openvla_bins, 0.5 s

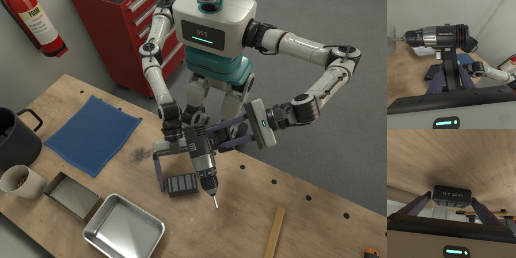R -39 196 799, 16 98 13, 99 -17 3, 128. L 56 29 667, -89 31 32, -34 -94 -2, 42. Camera 804, -7 -53 -84

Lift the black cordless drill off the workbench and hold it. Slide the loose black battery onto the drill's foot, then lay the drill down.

128 129 128 129 128 128 133 128 128 128 128 128 128 63
